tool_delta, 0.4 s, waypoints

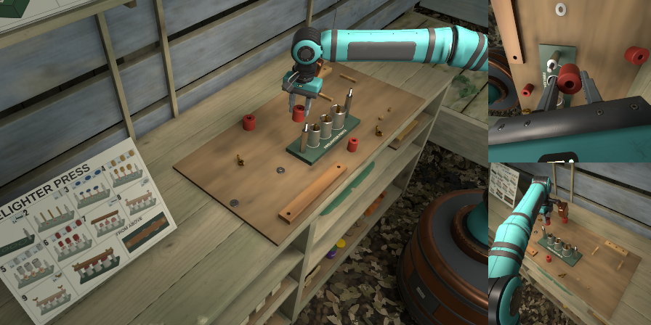R 174 775 1021, 0 100 0, -90 0 43, 38. Camera 960, 0 70 71, 100 0 0

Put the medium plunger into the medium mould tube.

R388429491500499504490
